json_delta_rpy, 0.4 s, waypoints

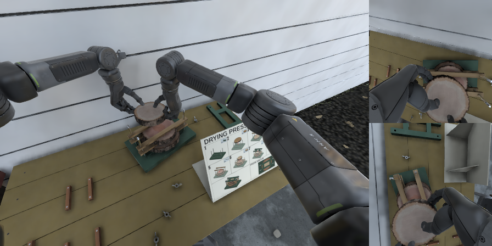R 539 77 264, 17 66 -73, -18 -70 -69, 54, tips 15 12 124, 24 81 126, 7 81 125, -10 40 66, -21 39 60. L 564 187 267, -16 -67 -72, -17 -70 69, 54, tips 15 -12 124, 24 -81 125, 6 -82 125, -10 -40 66, -21 -39 60. Base. Camera 74 -1 685, 68 -3 -73, -4 -100 0

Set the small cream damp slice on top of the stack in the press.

{"right": {"position": {"x": 11.5, "y": -3.3, "z": -42.3}, "rotation": {"roll": 1.5, "pitch": 0.0, "yaw": -1.0}, "grip": 0.41, "thumb": {"thumb_x": 0.2, "thumb_y": 0.2, "thumb_z": 0.0}, "index": {"index_x": 0.0, "index_y": 0.0, "index_z": -1.0}, "middle": {"middle_x": -0.7, "middle_y": -22.5, "middle_z": -5.7}, "little": {"little_x": 0.3, "little_y": -0.1, "little_z": -0.5}}, "left": {"position": {"x": 11.3, "y": -22.0, "z": -43.7}, "rotation": {"roll": -1.6, "pitch": 0.1, "yaw": -1.5}, "grip": 0.41, "thumb": {"thumb_x": 0.0, "thumb_y": 0.1, "thumb_z": 0.0}, "index": {"index_x": 0.0, "index_y": 4.0, "index_z": 0.0}, "middle": {"middle_x": 0.0, "middle_y": 16.0, "middle_z": -4.0}, "ring": {"ring_x": -0.1, "ring_y": 0.6, "ring_z": -0.5}, "little": {"little_x": 0.2, "little_y": 0.5, "little_z": -0.2}}, "base": {"forward": -0.2, "left": 0.2, "turn_left": 0.0}}
